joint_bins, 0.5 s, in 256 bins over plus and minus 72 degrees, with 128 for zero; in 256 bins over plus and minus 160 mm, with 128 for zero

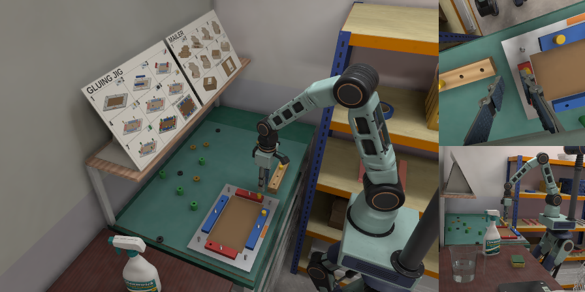R joints -10 20 -24 121 12 41 -18, 424 -72 98, 1 0 -100, 6 100 0, 34. Torso joints 367. Base. Camera 186 829 1010, 34 -71 -62, -91 -41 -3

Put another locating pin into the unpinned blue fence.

156 131 125 120 131 134 96 62 128 128 128 128
